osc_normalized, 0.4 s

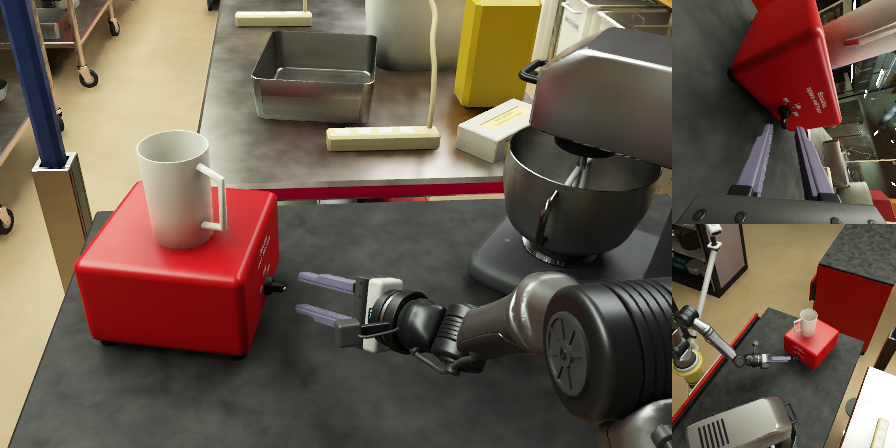R 565 112 63, 77 55 -33, 48 -17 86, 30. Camera -64 215 604, 81 -18 -56, -20 -98 2

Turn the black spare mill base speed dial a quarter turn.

[0.062, 0.043, -0.027, -0.011, -0.005, 0.001, 0.26]
